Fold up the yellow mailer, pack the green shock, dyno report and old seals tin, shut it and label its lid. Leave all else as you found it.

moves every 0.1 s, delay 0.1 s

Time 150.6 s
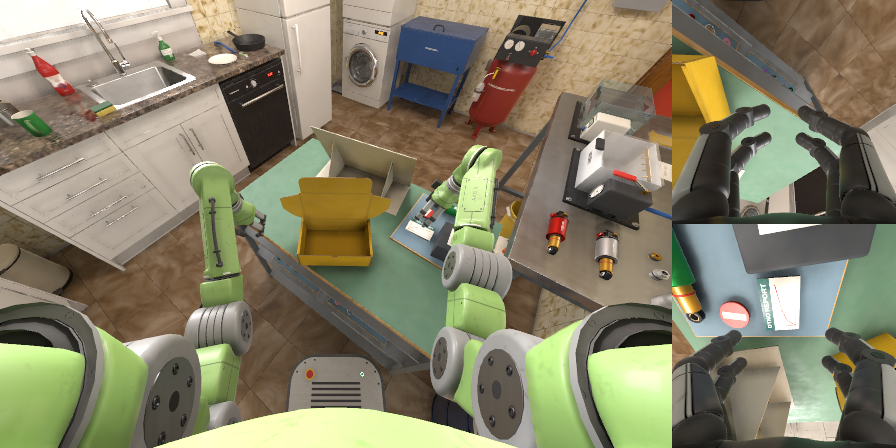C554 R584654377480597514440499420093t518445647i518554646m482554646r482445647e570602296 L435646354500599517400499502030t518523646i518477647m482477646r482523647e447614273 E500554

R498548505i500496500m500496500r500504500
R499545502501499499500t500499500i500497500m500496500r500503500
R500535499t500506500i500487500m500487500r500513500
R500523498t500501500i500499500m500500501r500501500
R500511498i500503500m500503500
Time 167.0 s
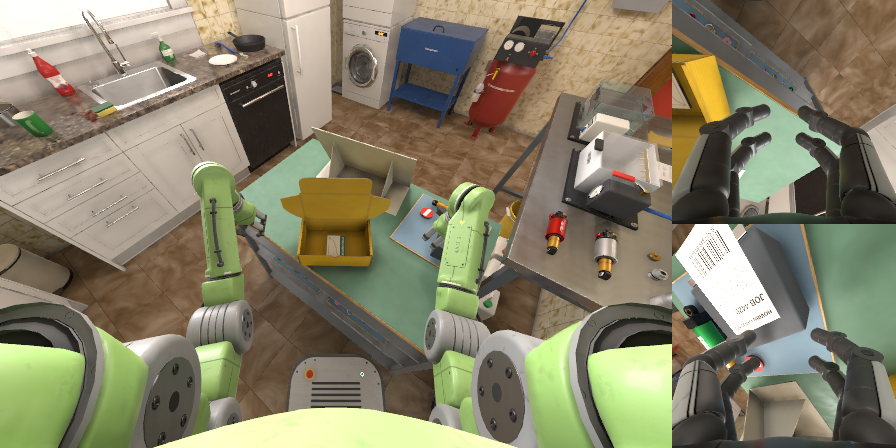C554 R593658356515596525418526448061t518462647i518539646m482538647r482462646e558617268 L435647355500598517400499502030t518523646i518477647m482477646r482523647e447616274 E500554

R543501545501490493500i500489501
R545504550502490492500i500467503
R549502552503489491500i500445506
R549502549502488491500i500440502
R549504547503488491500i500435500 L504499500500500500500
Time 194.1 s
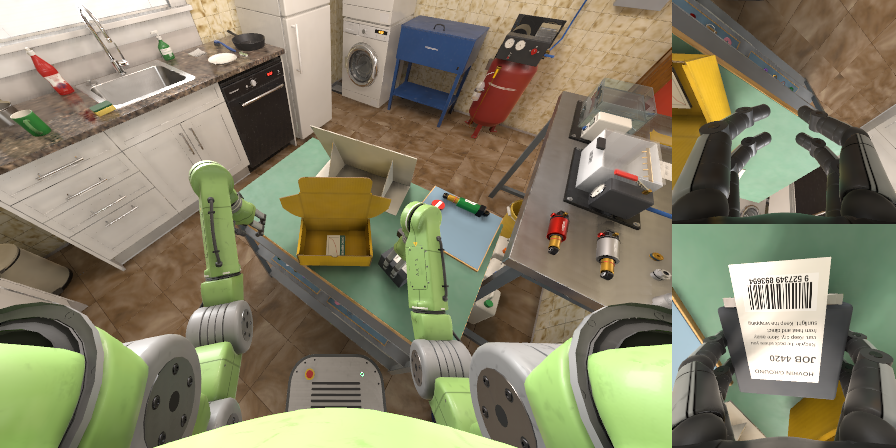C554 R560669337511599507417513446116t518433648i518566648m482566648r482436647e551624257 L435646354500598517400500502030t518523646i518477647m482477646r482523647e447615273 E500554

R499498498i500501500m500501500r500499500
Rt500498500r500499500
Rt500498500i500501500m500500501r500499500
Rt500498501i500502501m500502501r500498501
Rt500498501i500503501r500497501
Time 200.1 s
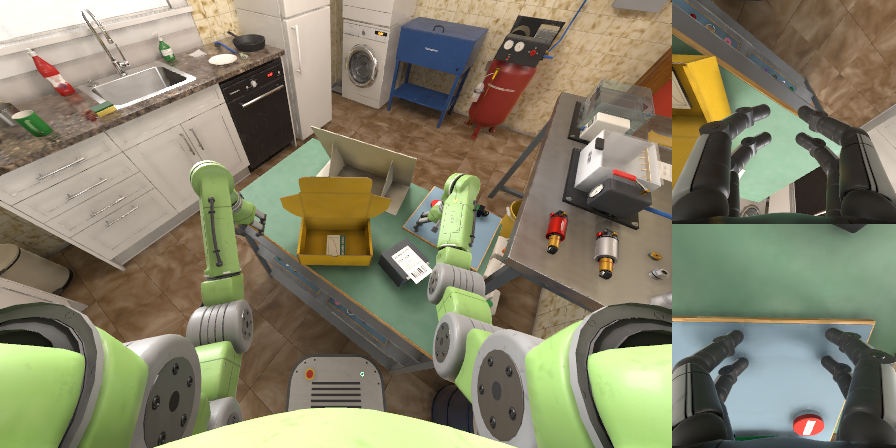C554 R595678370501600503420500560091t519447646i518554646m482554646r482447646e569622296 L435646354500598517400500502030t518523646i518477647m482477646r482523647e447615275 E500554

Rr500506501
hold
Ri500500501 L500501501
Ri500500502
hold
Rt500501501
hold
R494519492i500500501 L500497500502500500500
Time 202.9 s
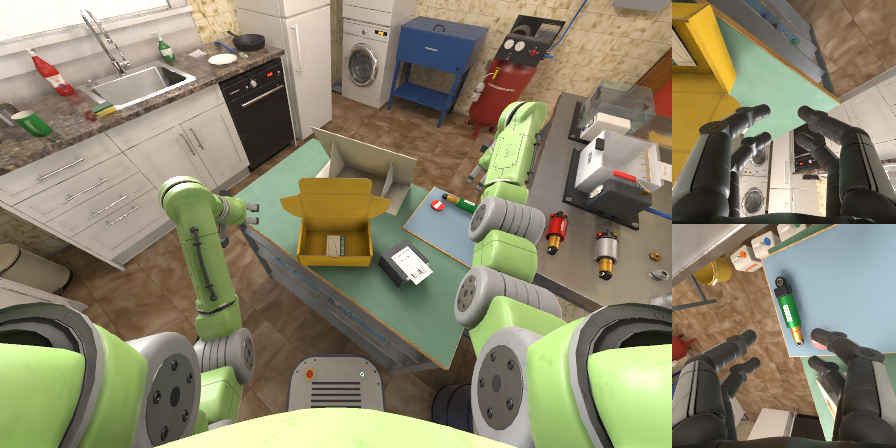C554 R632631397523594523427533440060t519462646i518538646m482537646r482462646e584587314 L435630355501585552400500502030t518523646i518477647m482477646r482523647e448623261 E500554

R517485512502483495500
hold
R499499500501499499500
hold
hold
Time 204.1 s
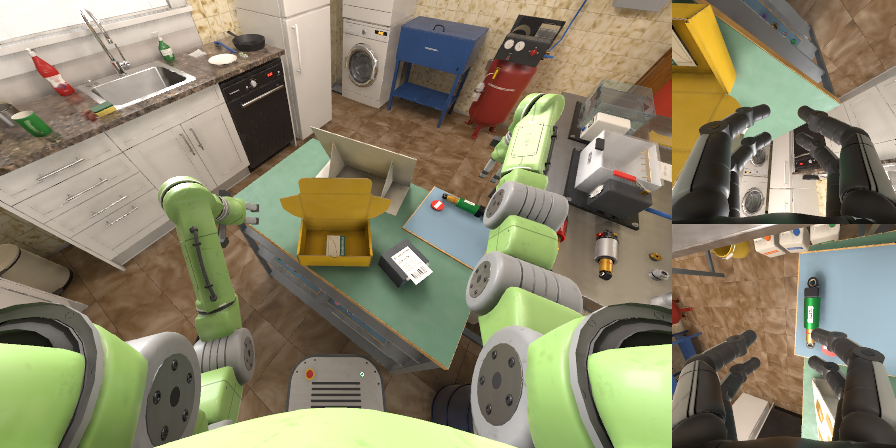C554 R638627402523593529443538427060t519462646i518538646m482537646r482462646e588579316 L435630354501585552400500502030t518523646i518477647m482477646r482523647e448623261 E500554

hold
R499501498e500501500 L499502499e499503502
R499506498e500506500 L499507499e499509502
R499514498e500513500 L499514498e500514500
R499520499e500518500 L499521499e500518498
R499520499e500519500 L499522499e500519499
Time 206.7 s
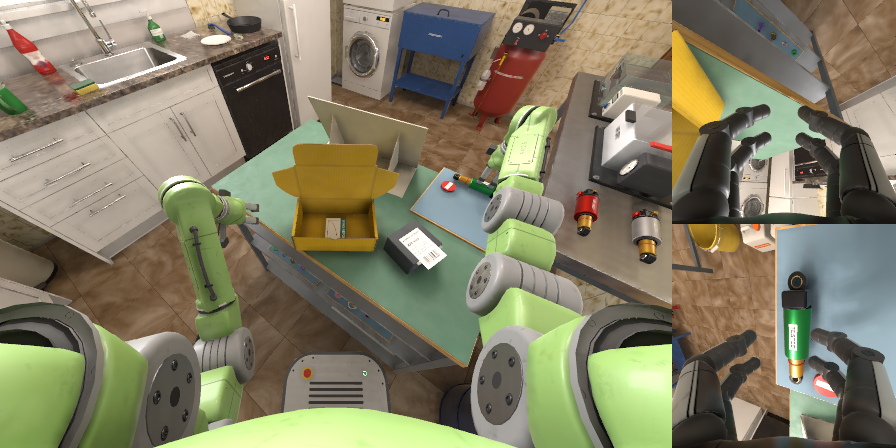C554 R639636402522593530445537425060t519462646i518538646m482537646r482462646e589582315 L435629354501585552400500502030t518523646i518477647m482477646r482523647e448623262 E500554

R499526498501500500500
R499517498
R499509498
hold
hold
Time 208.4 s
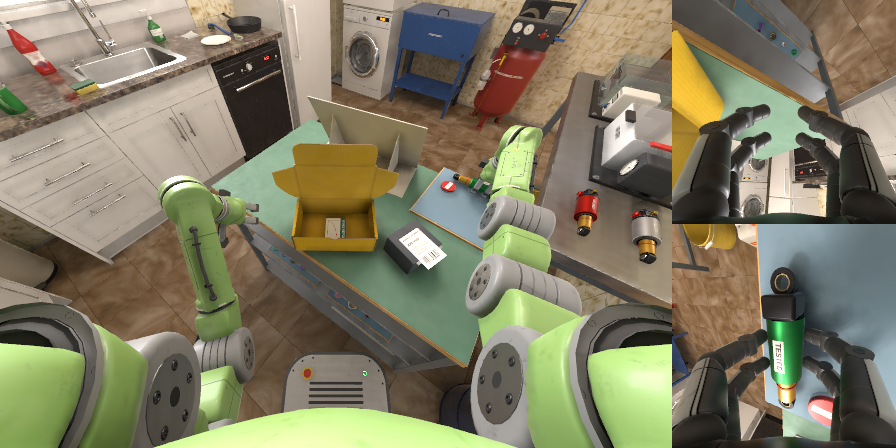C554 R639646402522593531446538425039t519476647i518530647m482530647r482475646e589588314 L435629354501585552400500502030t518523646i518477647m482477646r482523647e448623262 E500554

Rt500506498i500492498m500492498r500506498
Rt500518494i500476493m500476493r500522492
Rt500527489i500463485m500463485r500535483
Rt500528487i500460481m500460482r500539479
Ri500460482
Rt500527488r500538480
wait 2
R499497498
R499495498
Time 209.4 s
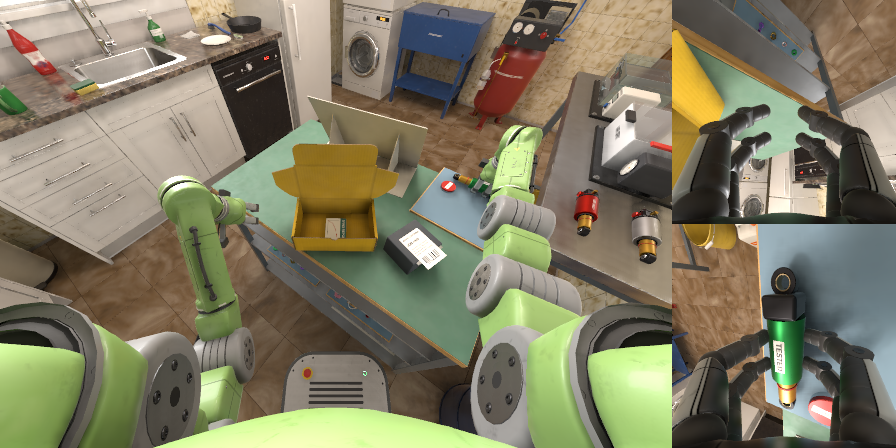C554 R639646402522593531446538425033t519478646i518528646m482528646r482478646e589588314 L435629354501585552400500502030t518523646i518477647m482477646r482523647e448623262 E500554

R499493499
R499491499
R499490499
R499487498
R499479498
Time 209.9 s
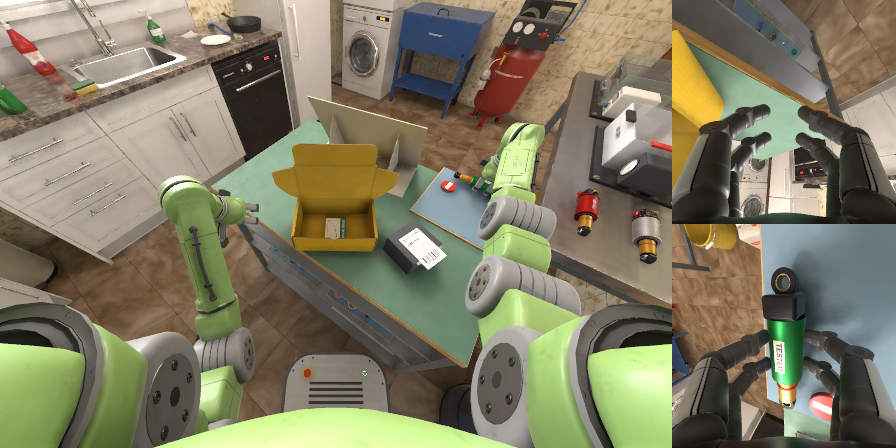C554 R639645402522593531446538425033t519478646i518528646m482528646r482478646e589587314 L435629354501585552400500502030t518523646i518477647m482477646r482523647e448623262 E500554

R499474498
R498480498
R498492498
hold
hold
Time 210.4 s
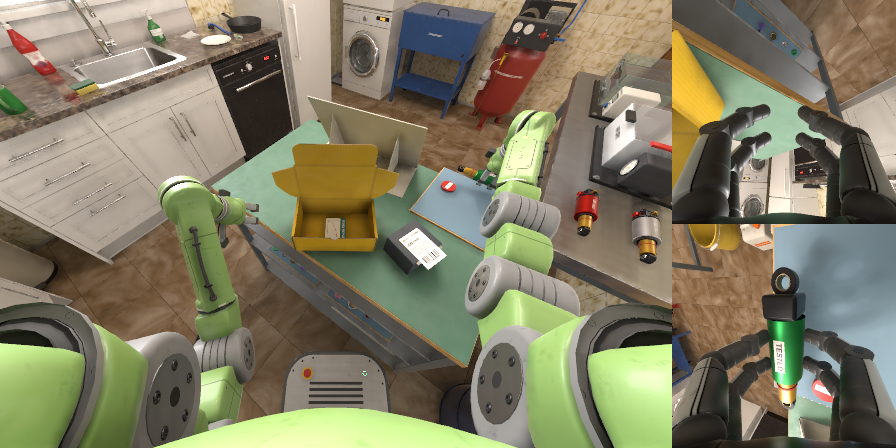C554 R639636402522593531446538425033t519478646i518528646m482528646r482478646e589585314 L435629354501585552400500502030t518523646i518477647m482477646r482523647e448623262 E500554

R497476496
R494457492
R486455485500498500500
R478469475500496500500
R470483465500495500500
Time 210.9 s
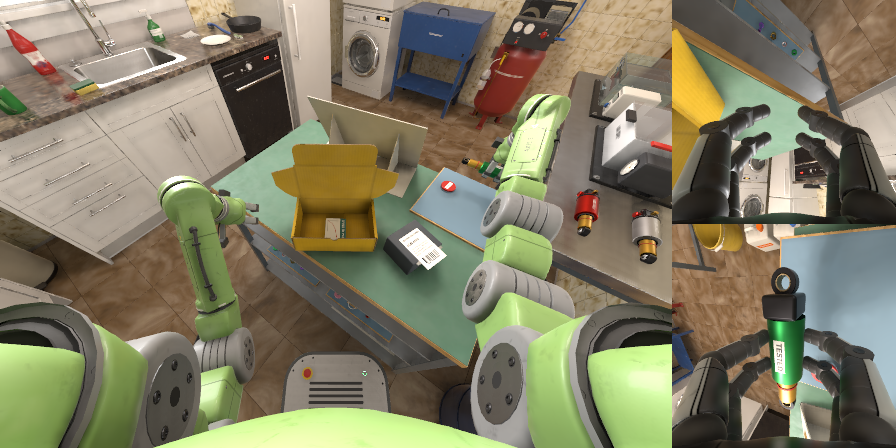C554 R637624399522593531446538425033t519478646i518528646m482528646r482478646e587584312 L435629354501585552400500502030t518523646i518477647m482477646r482523647e448623261 E500554

R464493458499494500500
R461498455499493501500
R460498455499493501500
R459499454499494501500
R460499454498494501500
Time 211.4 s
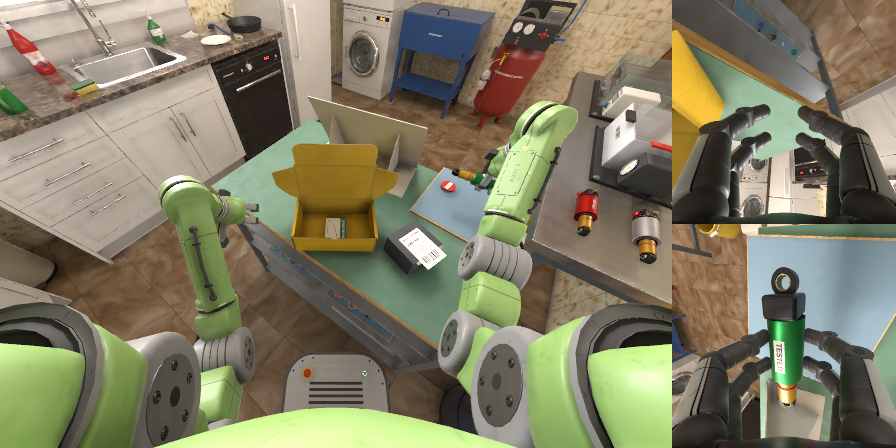C554 R619620378519592534455539420033t519479646i518528646m482528646r482478646e577601297 L435629354501585552400500502030t518523646i518477647m482477646r482523647e448623262 E500554

R460499454498493501500
R459499456499493500500
R457500463499493500500
R454499472498493501500
R449499485498493501500
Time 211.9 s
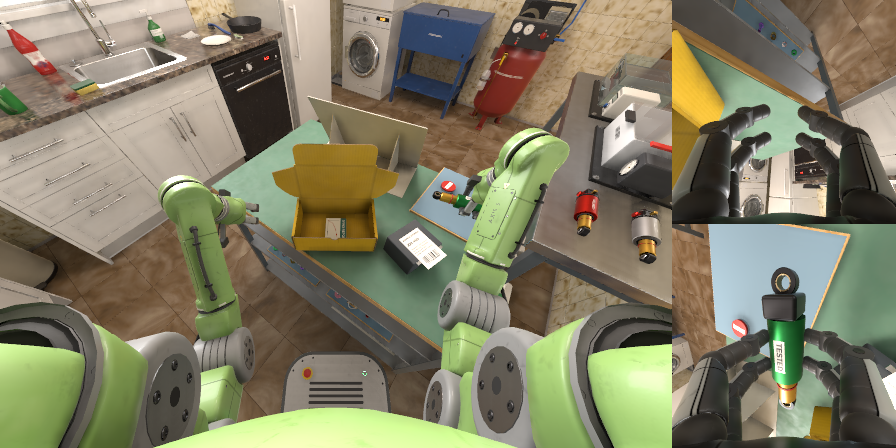C554 R598620356515592536465539415033t519478646i518528646m482528646r482478646e564609277 L435629355501585552400500502030t518523646i518477647m482477646r482523647e448623262 E500554

R445500495499493501500e481498487 Le500501501
R442500503499494501500e482500496
R441499506499494501500e483501502
R441498507499493501500e484500505
R441498507500493501500e484497505
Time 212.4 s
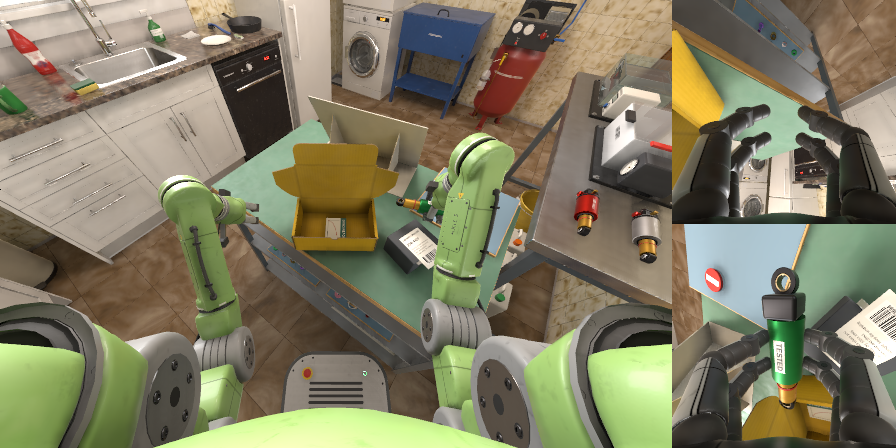C554 R569620355511593536475538411033t519478646i518528646m482528646r482478646e555610272 L435629355501585552400500502030t518523646i518477647m482477646r482523647e448623263 E500554

R441499507500493501500e483497506
R442499507500493500500e483497508
R442499507500493500500e482497510
R442499507500493501500e481497512
R441498508501493501500e479497512
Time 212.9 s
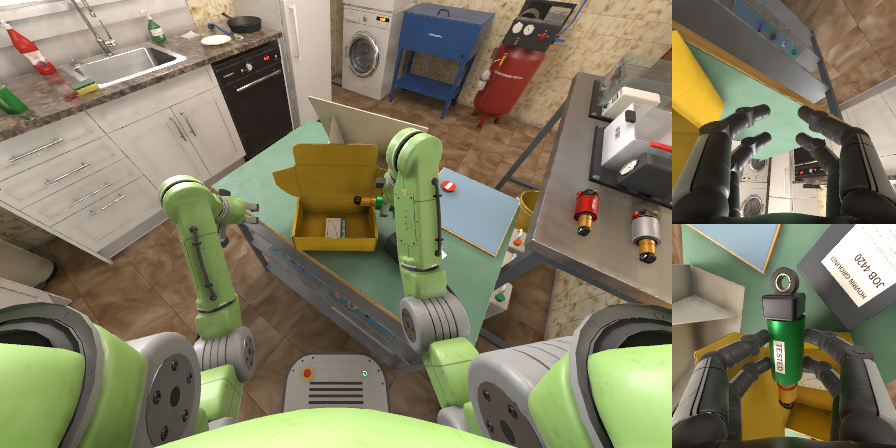C554 R539620359507593537486537408033t519478646i518528646m482528646r482478646e545609276 L435629355501585552400500502030t518523646i518477647m482477646r482523647e448623262 E500554

R442498508501493501500e478495513
R442498507500493501500
R446499506500494501500
R466499503501496501500
R488498501
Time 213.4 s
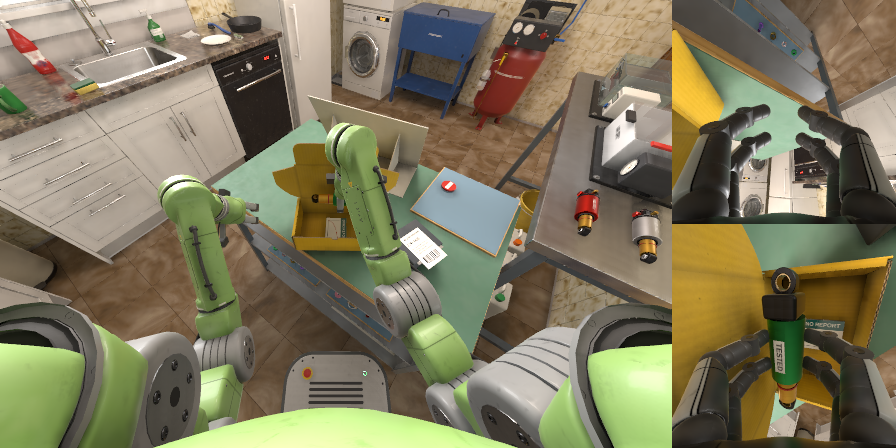C554 R508620364502593537496537407033t519478646i518528646m482528646r482478646e534605283 L435629355501585552400500502030t518523646i518477647m482477646r482523647e449623262 E500554

R500498499
hold
hold
hold
R501499499 L501499499
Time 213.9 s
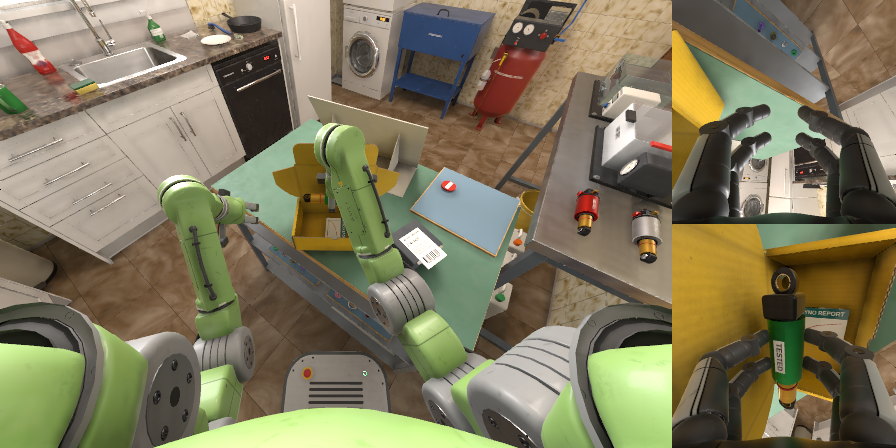C554 R505620364501593538498538407033t519479646i518528646m482528646r482478646e532606284 L435629355501585552400500502030t518523646i518477647m482477646r482523647e448623262 E500554

R502499499
hold
R502498499 L501499499
hold
hold
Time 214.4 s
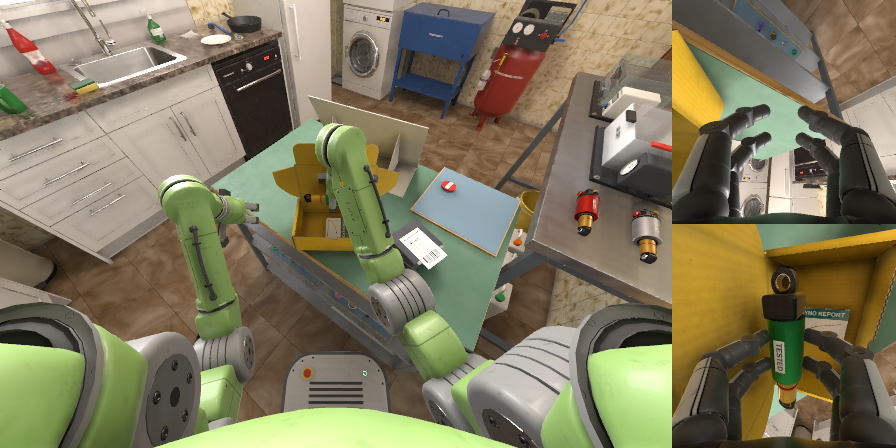C554 R505620364501593538498538407033t519479646i518528646m482528646r482478646e533606284 L435629355501585552400500502030t518523646i518477647m482477646r482523647e449623262 E500554

R500517498
R500535498
R500540498
R501533499
R501529498
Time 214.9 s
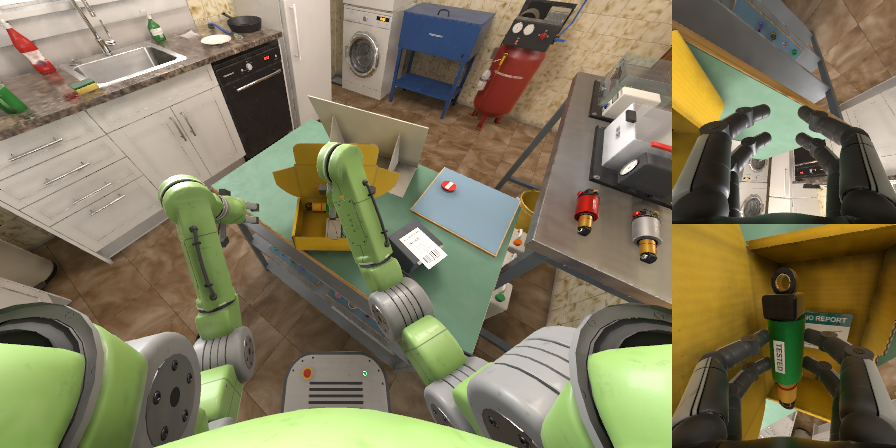C554 R505632364501593538498538407033t519479646i518528646m482528646r482478646e534613281 L435629355501585552400500502030t518523646i518477647m482477646r482523647e449623262 E500554

R501526498
R500520499
R501514499
R501510499
R501508499r500537481
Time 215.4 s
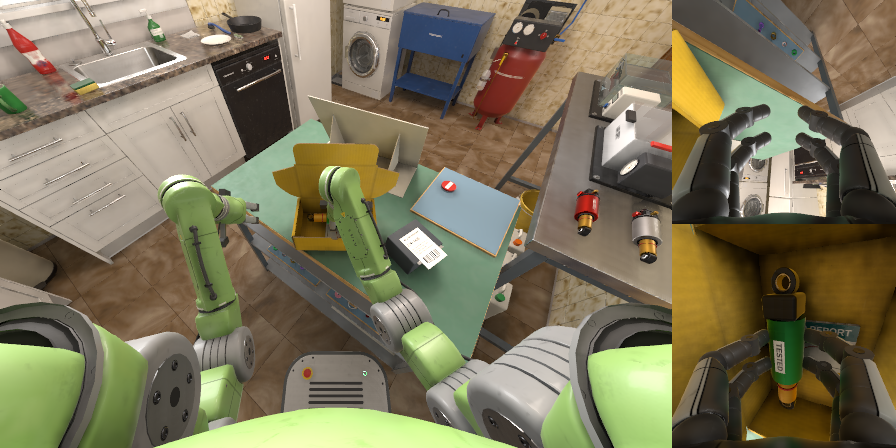C554 R505645364501593538498538407033t519479646i518528646m482528646r482478646e535620278 L435629355501585552400500502030t518523646i518477647m482477646r482523647e449623262 E500554

R500505499
R500502498
hold
hold
R500499499500500500500
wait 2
R501499499
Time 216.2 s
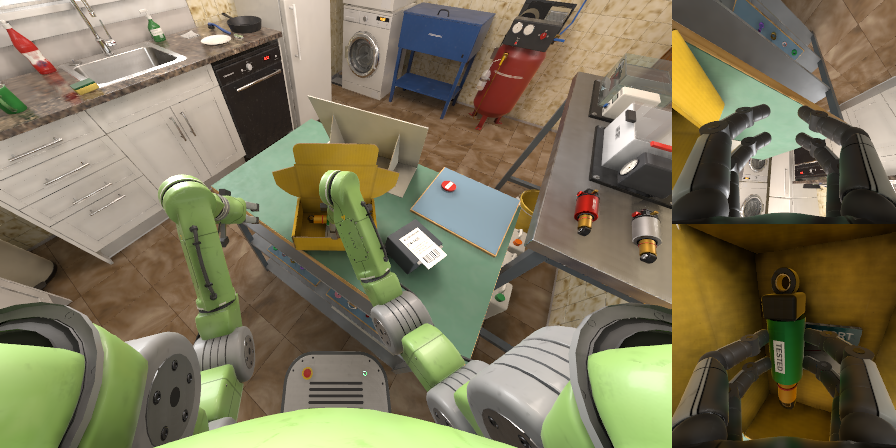C554 R505646365501592538498538408033t519478646i518528646m482528646r482478646e535621278 L435629355501585552400500502030t518523646i518477647m482477646r482523647e449623263 E500554

hold
R500498499
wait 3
R501499499t500522491i500467487m500468487r500531486
Rt500509498i500487497m500487497r500512497
Rt500499500i500500501m500500501r500500501
Rt500499500i500501500m500501500r500499500
Rt500499499i500501499m500501499r500499499
Rt500499499i500502499m500502499r500499499
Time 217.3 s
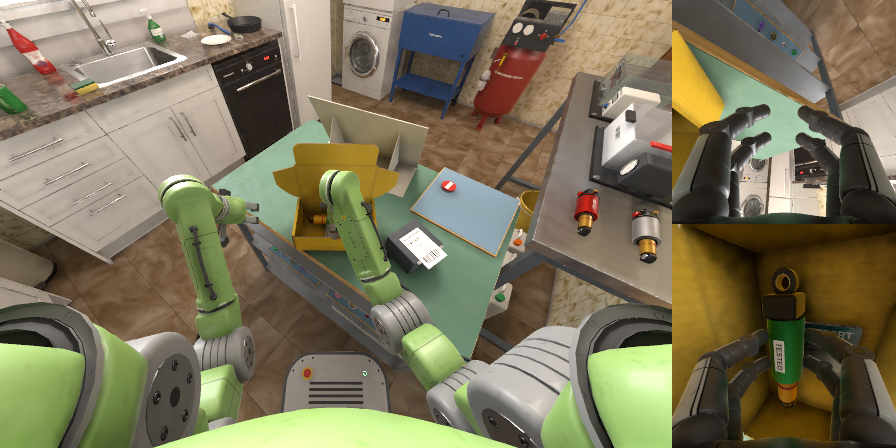C554 R505646365501592538498538408038t519476646i518530646m482530646r482476647e535621278 L435629355501585552400500502030t518523646i518477647m482477646r482523647e449623263 E500554

Rt500494500i500504500m500504500r500495500
Rt500491500i500507500m500507500r500490500
Rt500492500i500505500m500505500
Rt500496500i500501500m500501500r500495500
Rt500499501i500498501m500498501r500498500
hold
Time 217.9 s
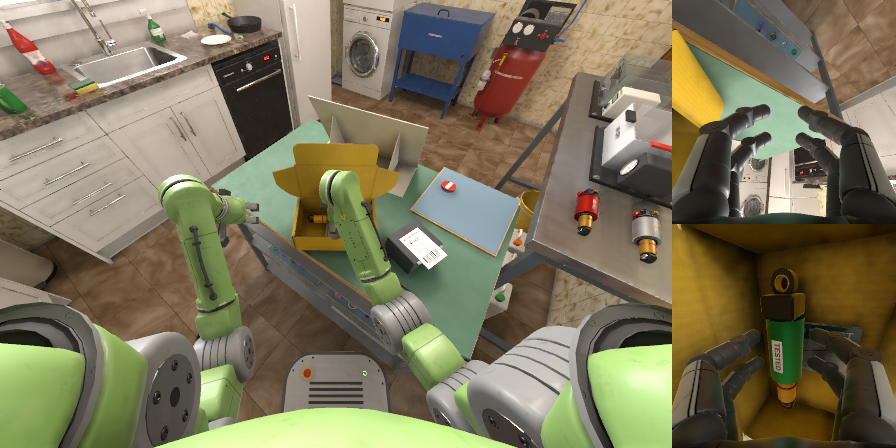C554 R505646365501592538498538408053t519467646i518536646m482536646r482467646e535621278 L435629355501585552400500502030t518523646i518477647m482477646r482523647e449623263 E500554

Ri500499500
hold
hold
Rt500499500
hold
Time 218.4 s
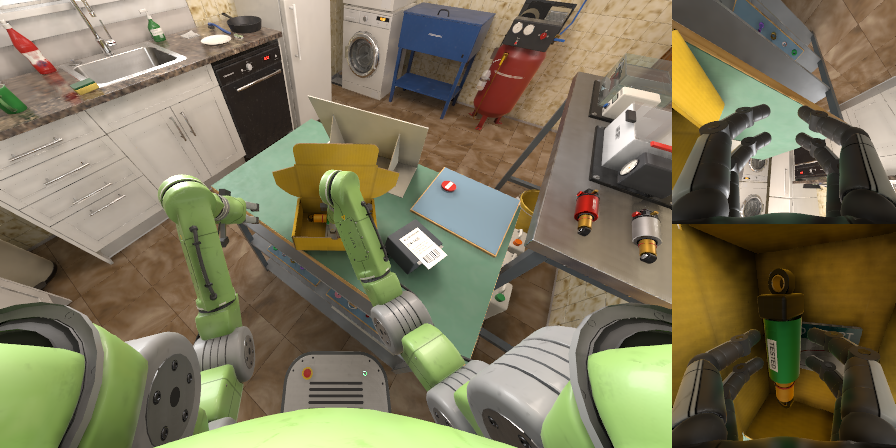C554 R505646365501592538498538408052t519467647i518534646m482534647r482466646e535621278 L435629355501585552400500502030t518523646i518477647m482477646r482523647e449623263 E500554

R500492499
R501483498
R501471495
R501463490499500500500t500499500i500501500m500502500r500498500
R503459481t500496500i500504500m500504500r500496500
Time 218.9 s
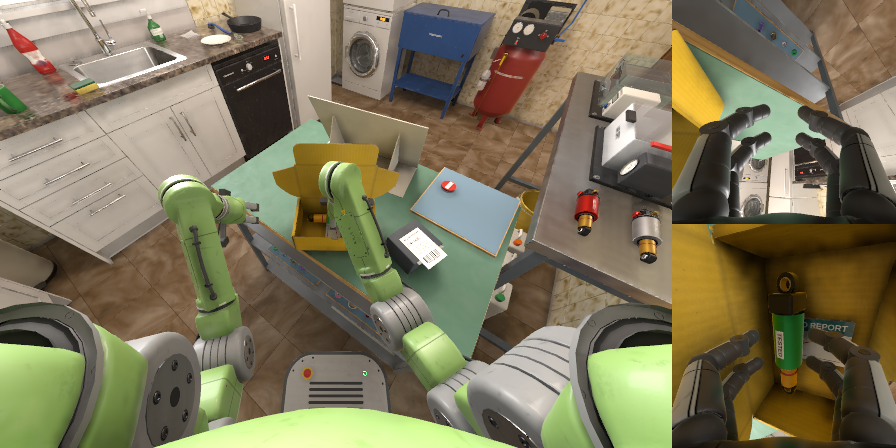C554 R505638363501592538498538408052t519466647i518534646m482534647r482466646e535618279 L435629355501585552400500502030t518523646i518477647m482477646r482523647e449623262 E500554

R508462473500500499500
R523471476500498496500
R539483484501494492500
R552492492501492489500
R558496496501492488500
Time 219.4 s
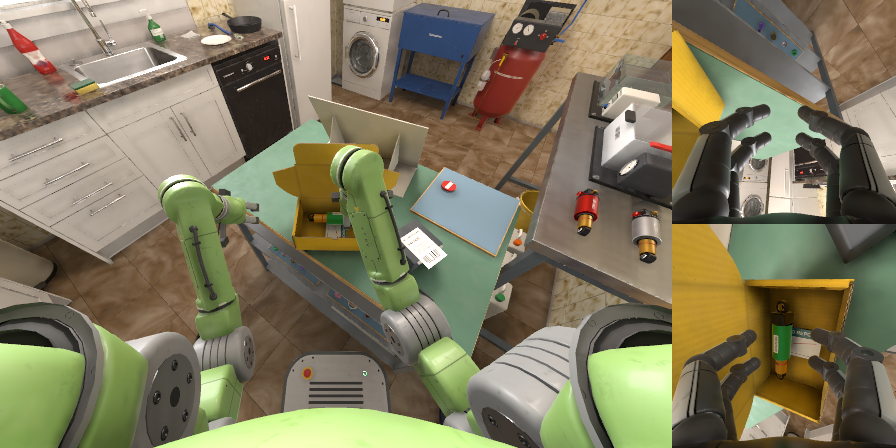C554 R517623353505592540506539408060t519462647i518538646m482538647r482463646e538611273 L435629355501585552400500502030t518523646i518477647m482477646r482523647e449623263 E500554

R560497497501492488500
R560497497501492488500e515505487
R560497497502492488500e514507489 Le500500501
R561497496502492488500e513506488
R561496496501492488500e512505490 Le500499500
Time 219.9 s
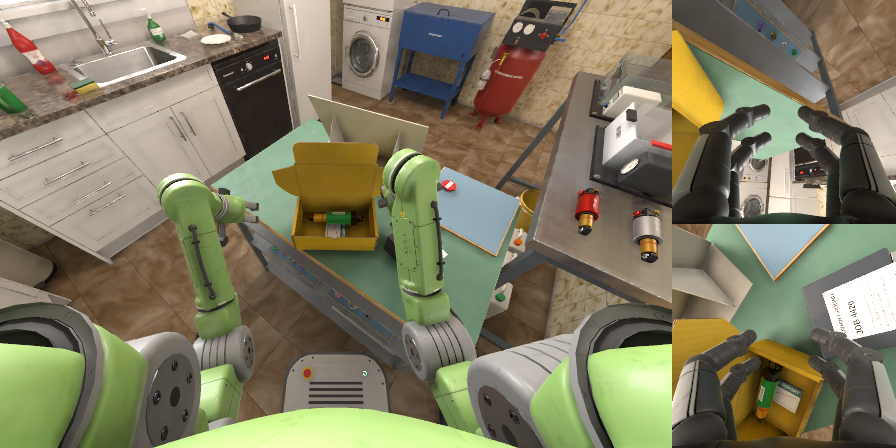C554 R548620352517588544527539412060t519462647i518538646m482538647r482463646e547612265 L435628355501585552400500502030t518523646i518477647m482477646r482523647e448622263 E500554

R561497497501492488500
R560498500501492489500
R559498504501493489500
R556500512501493490500
R554501520501493490500
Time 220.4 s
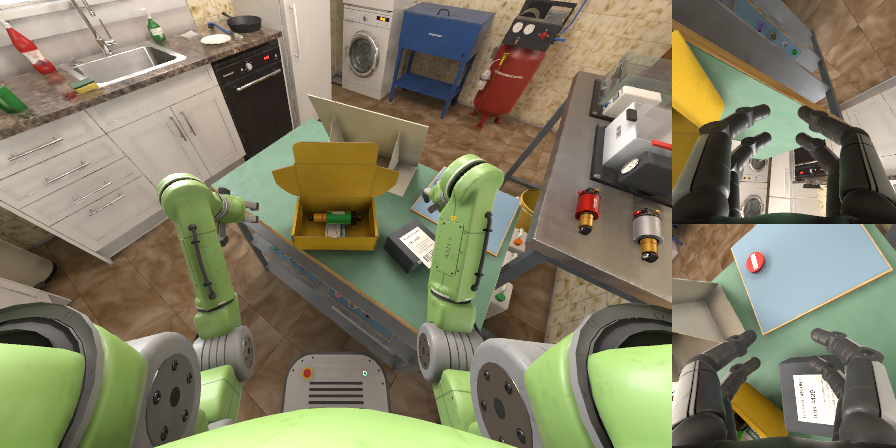C554 R579619353527584548547532418060t519462647i518538646m482538647r482463646e553614263 L435628355501585552400500502030t518523646i518477647m482477646r482523647e448622263 E500554

R553502525501494490500
R553502527501494490500
R552502528502494490500
R553502527502494490500
R552502527502494490500
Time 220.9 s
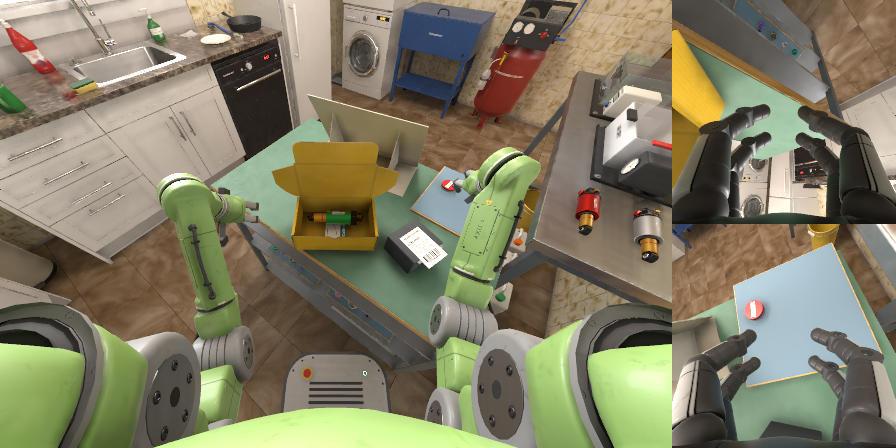C554 R607620367534578552561524424060t519462647i518538646m482538647r482463646e561614273 L435628355501585552400500502030t518523646i518477647m482477646r482523647e448622263 E500554

R552502527502494491500
R549506531502495491500
R545510534502495490500
R539515538502496490500
R535517541503497490500
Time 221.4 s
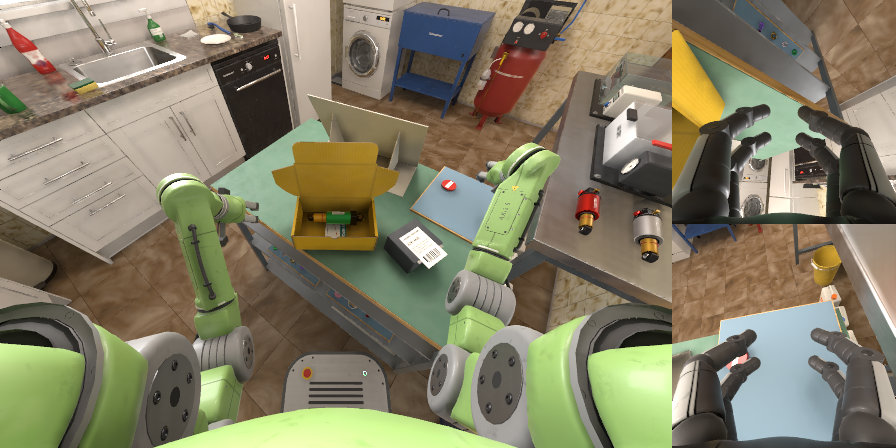C554 R633624383541572556571514431060t519462647i518538646m482538647r482463646e573611285 L435628355501585553400500502030t518523646i518477647m482477646r482523647e448622263 E500554

R534519543503497490500
R533520543503497490500
R533520543503497490500
R532519542502497490500
R521512528502497493500
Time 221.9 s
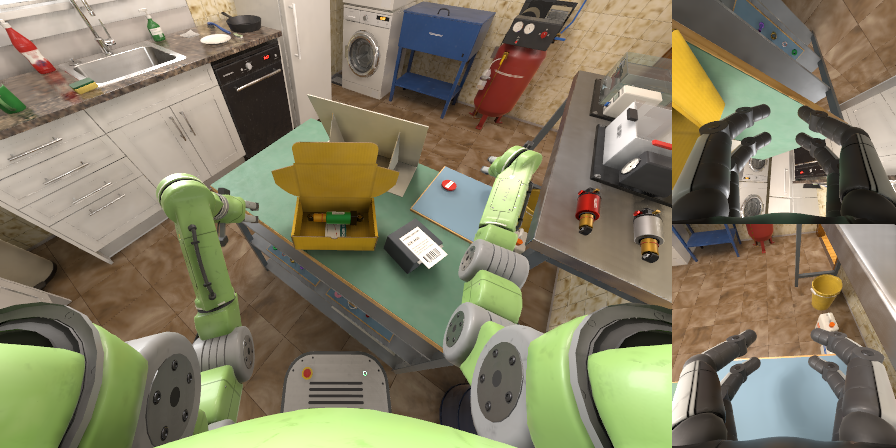C554 R652635406549563560576503435060t519462647i518538646m482538647r482463646e582605300 L435628355501585553400500502030t518523646i518477647m482477646r482523647e448622262 E500554

R507504511
hold
hold
R499498499
hold
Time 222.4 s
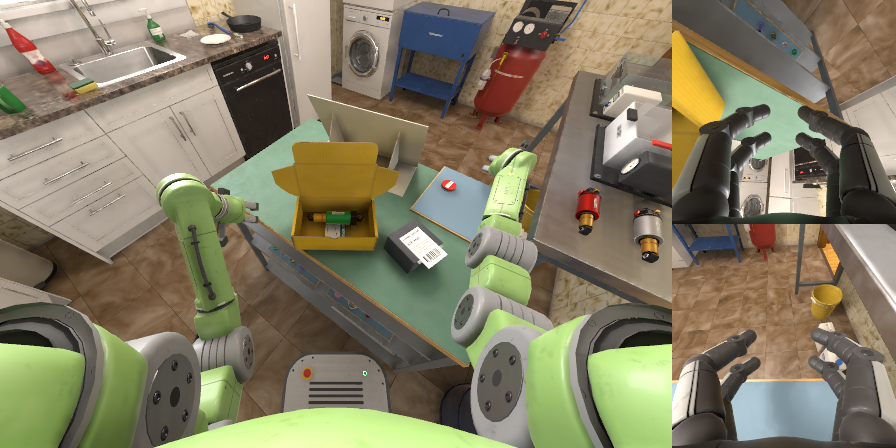C554 R656637411550560562577500437060t519462647i518538646m482538647r482463646e586601305 L435628355501585553400500502030t518523646i518477647m482477646r482523647e448622262 E500554

hold
L499500500
hold
hold
hold
R500510500
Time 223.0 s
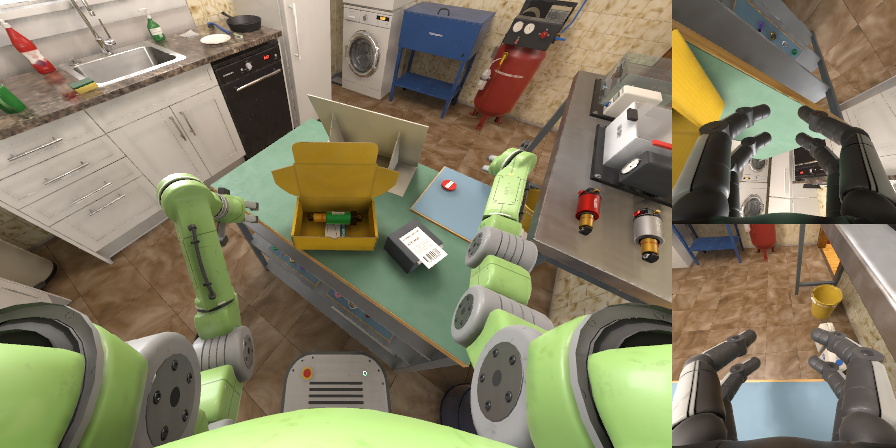C554 R656637411550560562577500437060t519462647i518538646m482538647r482463646e586601305 L435628355501585552400500502030t518523646i518477647m482477646r482523647e448622262 E500554

R501520501
R501523501
R501518501
R499515499e501497503
R499511498
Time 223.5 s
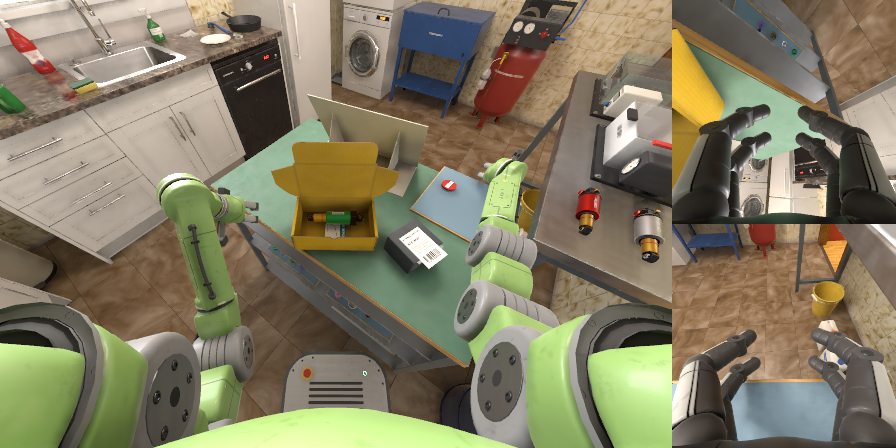C554 R656647412550560562577500437060t519462647i518538646m482538647r482463646e586601306 L435628355501585552400500502030t518523646i518477647m482477646r482523647e448622262 E500554

R497508497
R496506497
R493504495
R490503493
R488503491r500499500
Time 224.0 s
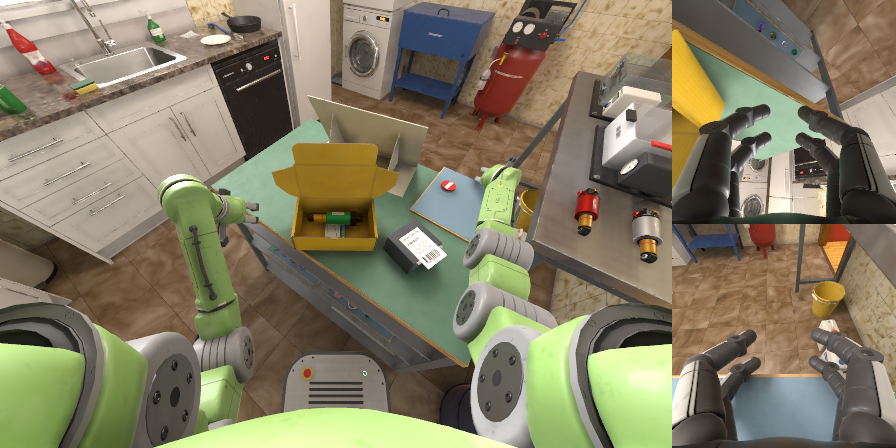C554 R655650411551560562577500437060t519462647i518538646m482538647r482463646e586603306 L435629355501585552400500502030t518523646i518477647m482477646r482523647e448622262 E500554

R487503490m500500499r500498500
R486503490
R486503490m500499499
R486502490r500497500
R486501490m500499500
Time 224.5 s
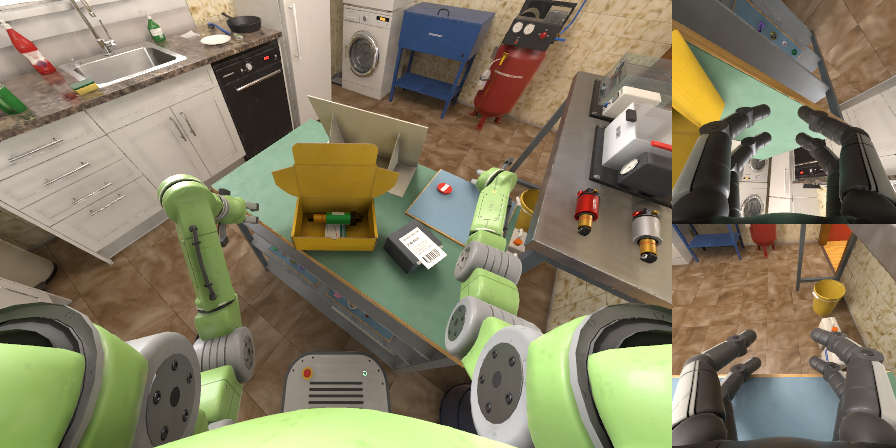C554 R650650408551560562578500437060t519462647i518538646m482538646r482463646e582609301 L435629355501585552400500502030t518523646i518477647m482477646r482523647e448622262 E500554

R486501489
R486501489r500497500
R486501489r500497500
R485503489
R485503489
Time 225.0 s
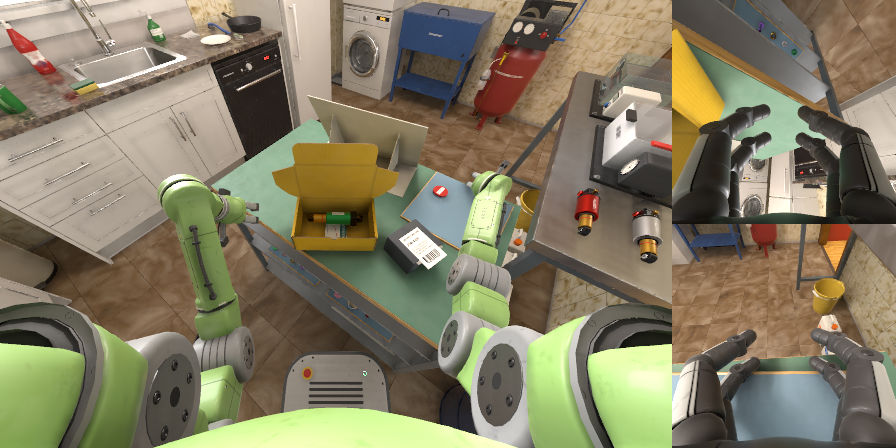C554 R644650403551559562577500437060t519462647i518538646m482538646r482462647e577614296 L435629355501585552400500502030t518523646i518477647m482477646r482523647e448622262 E500554

R487503490
R491503493
hold
hold
R499498499
R500492500
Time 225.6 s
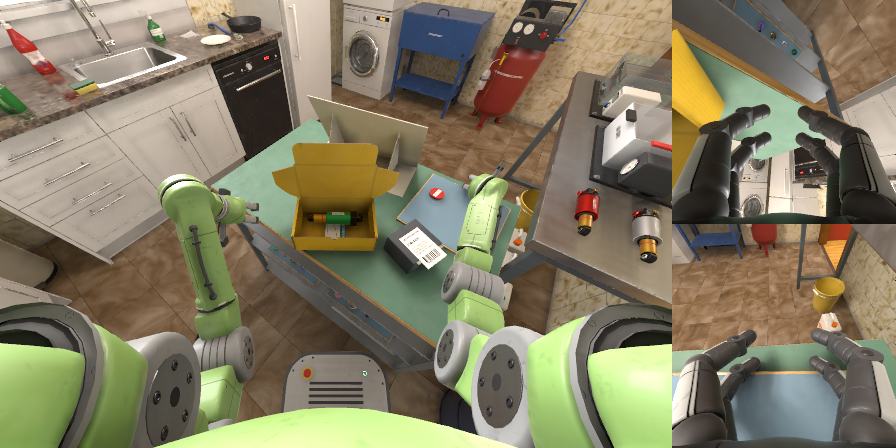C554 R641650401551560562577500437060t519462647i518538646m482538646r482462647e575617293 L435629355501585552400500502030t518523646i518477647m482477646r482523647e448622262 E500554

R499479499
R497470497r500499500
R496478497r500501500
hold
hold
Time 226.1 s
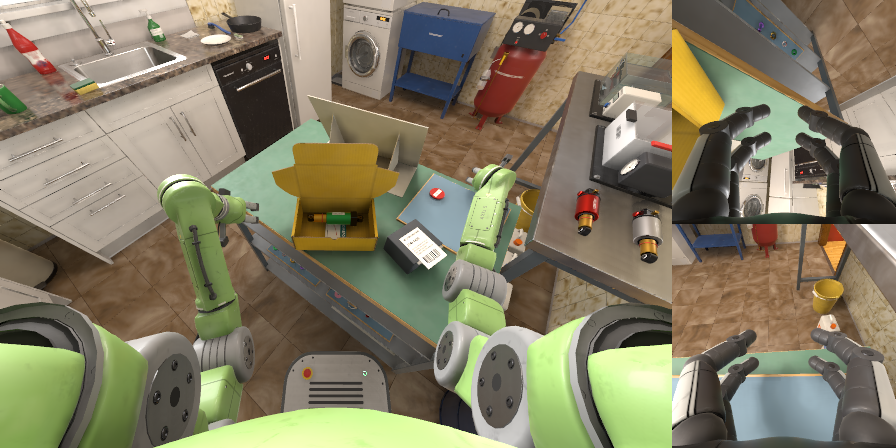C554 R640641401550560562577500437060t519462647i518538646m482538646r482460646e575615293 L435629355501585552400500502030t518523646i518477647m482477646r482523647e448622262 E500554

Rr500501500
R500498499
R500494499e500496501 L499496499e499498502
R500488499e500490501 L499489499e499491502
R499481499e500484501 L499481499e499484502
